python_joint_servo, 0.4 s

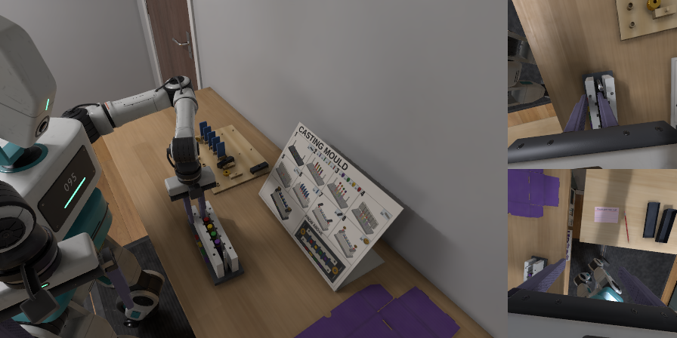R joints 144 62 -101 109 -52 115 -71, 320 -300 314, 0 0 -100, -82 -57 0, 128. L joints 98 35 -93 113 -83 89 18, 393 112 80, 0 0 -100, 87 50 0, 26. Torso joints 329. Base. Camera 599 -490 822, -4 74 -67, 100 6 0
right.servo_j([2.508, 1.079, -1.762, 1.909, -0.913, 2.013, -1.242])
right.gripper.move(0.128)
left.servo_j([1.711, 0.608, -1.615, 1.980, -1.451, 1.559, 0.321])
left.gripper.move(0.026)
torso.move(0.329)
base.move(0.000, 0.000, 0.000)

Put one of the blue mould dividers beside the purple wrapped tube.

right.servo_j([2.508, 1.078, -1.761, 1.909, -0.912, 2.012, -1.241])
left.servo_j([1.795, 0.676, -1.529, 1.956, -1.342, 1.670, 0.166])
left.gripper.move(0.029)
